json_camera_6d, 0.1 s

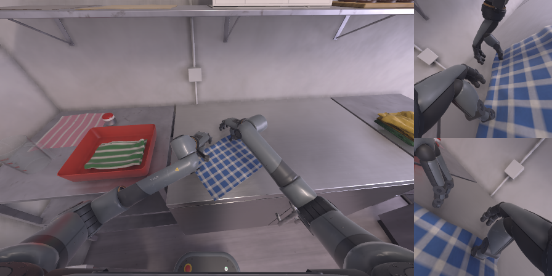R 110 -25 766, -12 53 84, -50 -76 41, 66, tips 17 6 123, 27 88 125, 6 89 125, -16 89 121. L -11 50 693, 8 51 85, -40 80 -44, 67, tips 16 -5 123, 27 -88 125, 6 -88 124, -16 -89 121. Base. Head 0 46. Camera 558, 0 -70 -72
{"right": {"position": [0.110, -0.025, 0.766], "rotation": [-0.855, 0.373, -0.361, -0.505, -0.760, 0.410], "gripper": 0.066, "thumb": [0.017, 0.006, 0.123], "index": [0.027, 0.088, 0.125], "middle": [0.006, 0.089, 0.125], "ring": [-0.016, 0.089, 0.121]}, "left": {"position": [-0.011, 0.050, 0.693], "rotation": [0.913, 0.303, -0.273, -0.399, 0.803, -0.444], "gripper": 0.067, "thumb": [0.016, -0.005, 0.123], "index": [0.027, -0.088, 0.125], "middle": [0.006, -0.088, 0.124], "ring": [-0.016, -0.089, 0.121]}, "base": [0.000, 0.000, 0.000], "head": [0.002, 0.800]}

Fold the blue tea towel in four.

{"right": {"position": [0.082, -0.031, 0.777], "rotation": [-0.807, 0.422, -0.413, -0.573, -0.728, 0.376], "gripper": 0.066, "thumb": [0.017, 0.006, 0.124], "index": [0.027, 0.088, 0.125], "middle": [0.006, 0.088, 0.125], "ring": [-0.016, 0.088, 0.121]}, "left": {"position": [-0.021, 0.057, 0.692], "rotation": [0.882, 0.347, -0.318, -0.460, 0.781, -0.423], "gripper": 0.069, "thumb": [0.015, -0.002, 0.123], "index": [0.027, -0.088, 0.125], "middle": [0.006, -0.088, 0.124], "ring": [-0.016, -0.088, 0.121]}, "base": [0.000, 0.000, 0.000], "head": [0.005, 0.799]}
